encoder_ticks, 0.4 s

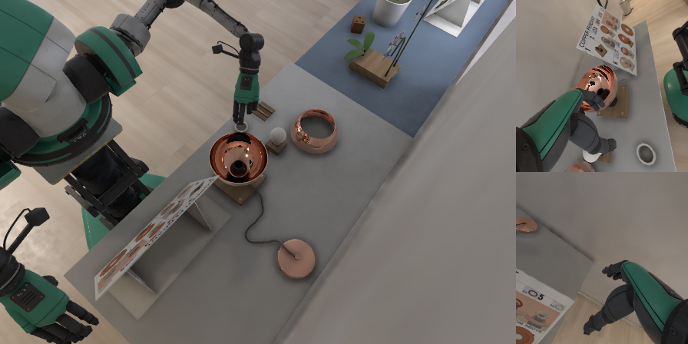R joints 118 66 -77 109 -97 89 -138, 500 -264 375, 1 1 -100, 100 0 1, 96, tips 15 -12 123, 21 106 124, 4 106 125, -13 107 122, -28 104 102. L joints 63 111 -58 111 133 -65 -63, 362 415 202, 1 0 -100, -53 85 0, 66, tips 15 -6 124, 24 -87 125, 6 -87 125, -10 -40 66, -21 -39 60. Torso joints 241. Base. Camera 790 -114 1100, -24 39 -89, 78 63 6
3388,2800,1167,3283,944,3063,477,96,15,-12,123,21,106,124,4,106,125,-13,107,122,-28,104,102,2768,3308,1387,3315,3562,1304,1330,66,15,-6,124,24,-87,125,6,-87,125,-10,-40,66,-21,-39,60,241,0,0,2048

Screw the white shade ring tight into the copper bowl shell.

3388,2800,1167,3283,943,3063,477,96,15,-12,123,21,106,124,4,106,125,-13,107,122,-28,104,102,2751,3402,1207,3360,3574,1528,1328,66,15,-7,124,24,-87,125,6,-87,125,-10,-40,65,-21,-39,60,241,0,0,2048
